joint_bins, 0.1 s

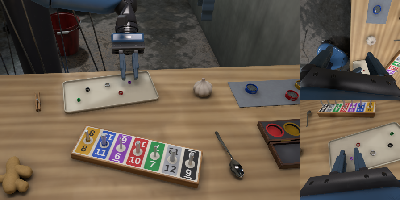R joints -45 2 76 -54 -88 -76, 439 -110 34, 50 -63 -59, -78 -62 0, 25. L joints -15 23 93 0 -111 -136, 558 91 197, 8 -2 -100, 48 -87 6, 94. Torso joints 769. Camera 805 -637 546, -35 63 -69, 85 52 4

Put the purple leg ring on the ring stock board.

128 128 126 128 129 130 67 128 128 128 128 128 128 255 128
